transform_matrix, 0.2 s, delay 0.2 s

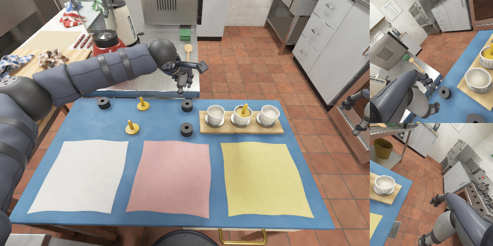R 460 -501 1032, 0 0 -100, 96 -26 0, 86, tips 15 -4 125, 24 97 126, 6 97 125, -10 40 66, -21 39 60. L 624 2 1004, 0 0 -100, -93 37 -1, 38, tips 15 -20 124, 24 -73 125, 7 -73 125, -10 -40 66, -21 -39 60. Base. Head 0 52. Camera 125 0 1437, 62 0 -79, 0 -100 0
right matrix: 0.264 0.965 -0.003 0.460 0.965 -0.264 -0.001 -0.501 -0.002 -0.003 -1.000 1.032; gripper: 0.086; thumb: 0.015 -0.004 0.125; index: 0.024 0.097 0.126; middle: 0.006 0.097 0.125; ring: -0.010 0.040 0.066; little: -0.021 0.039 0.060
left matrix: -0.371 -0.929 0.004 0.624 -0.929 0.371 -0.005 0.002 0.003 -0.005 -1.000 1.004; gripper: 0.038; thumb: 0.015 -0.020 0.124; index: 0.024 -0.073 0.125; middle: 0.007 -0.073 0.125; ring: -0.010 -0.040 0.066; little: -0.021 -0.039 0.060
base: 0.000 0.000 0.000
head: -0.001 0.907

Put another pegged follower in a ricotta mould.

right matrix: 0.264 0.965 -0.004 0.460 0.965 -0.264 -0.001 -0.501 -0.002 -0.003 -1.000 1.032; index: 0.024 0.097 0.125; ring: -0.010 0.040 0.065
left matrix: -0.280 -0.960 -0.002 0.644 -0.960 0.280 -0.002 0.080 0.002 0.001 -1.000 0.992; little: -0.021 -0.039 0.059
head: -0.001 0.904
